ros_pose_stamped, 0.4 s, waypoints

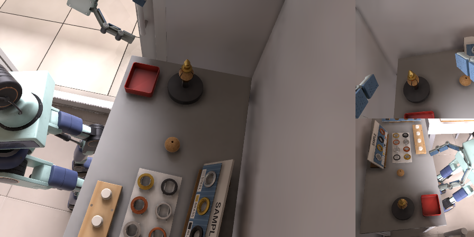R 454 118 371, 85 -20 -49, -20 -98 5, 138. Camera 512 -493 952, 5 46 -89, 100 -6 2
pose: {position: {x: 0.4539, y: 0.1180, z: 0.3713}, orientation: {x: 0.859, y: -0.075, z: 0.502, w: 0.074}}
gripper: {position: 0.1380}

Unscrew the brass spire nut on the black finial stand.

pose: {position: {x: 0.4582, y: 0.1115, z: 0.3663}, orientation: {x: 0.861, y: -0.099, z: 0.493, w: 0.075}}
